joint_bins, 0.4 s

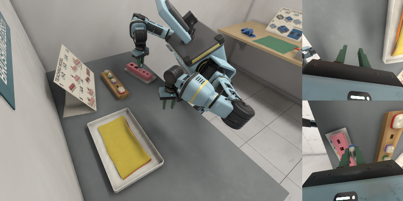R joints 143 28 -90 113 109 -91 -31, 423 -79 152, 2 1 -100, 90 44 2, 18. L joints 146 76 -94 131 -73 100 -44, 372 332 133, 1 0 -100, 98 -18 1, 35. Torso joints 322. Base. Camera 654 864 751, -23 -68 -70, -96 29 4

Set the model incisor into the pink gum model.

119 142 128 175 120 138 150 0 128 128 128 128 128 128 128 80 128 128 128 128
